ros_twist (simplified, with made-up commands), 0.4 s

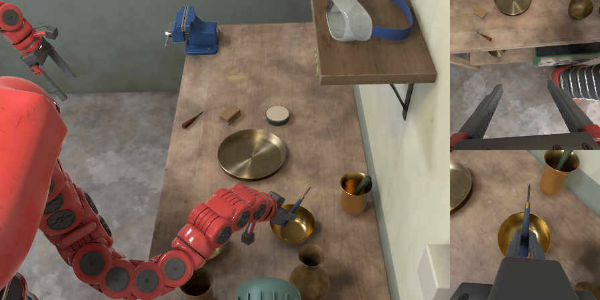R 311 -650 975, 44 -44 -78, -71 -71 0, 14. L 594 -74 1213, -2 -39 -92, -100 4 1, 80. Camera -512 -567 2062, 70 5 -71, 0 -100 -7

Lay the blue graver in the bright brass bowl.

right_twist: {linear: {x: 0.003, y: -0.003, z: -0.030}, angular: {x: 0.00, y: 0.00, z: 0.00}}
right_gripper: {position: 0.000}
left_twist: {linear: {x: 0.000, y: 0.000, z: 0.000}, angular: {x: 0.00, y: 0.00, z: 0.00}}
left_gripper: {position: 0.080}
